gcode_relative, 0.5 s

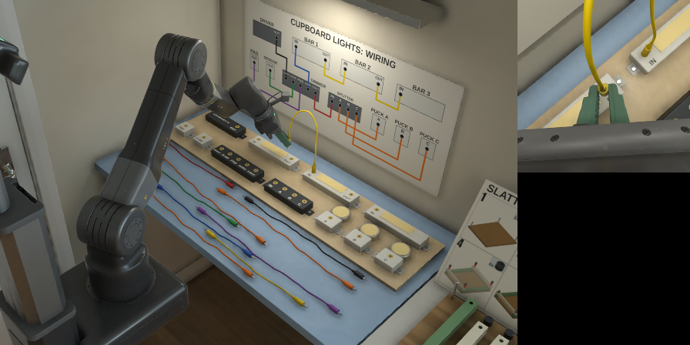R 760 87 108, 44 -35 -83, -62 -79 0, 12. Camera -469 -954 1233, 57 54 -61, 69 -72 1

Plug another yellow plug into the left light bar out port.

G91 G1 X7.5 Y-5.9 Z-25.1 A0.0 B0.0 C0.0 S0.0
